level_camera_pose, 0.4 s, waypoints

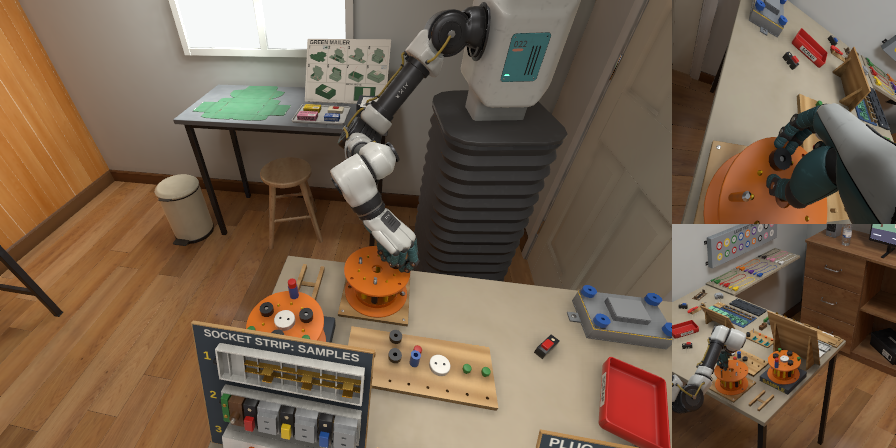R 111 575 536, -1 100 1, 84 1 -55, 31, tips 15 24 124, 24 70 125, 6 70 125, -10 41 66, -21 40 59. Base. Camera 685, -2 65 76, 100 4 0
R528644384499600501584501445031t500500500i500500500m500500500r500500500l500500500 B500500500

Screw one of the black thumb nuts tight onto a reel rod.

R528643383501600501600499501031m500499500l500500501
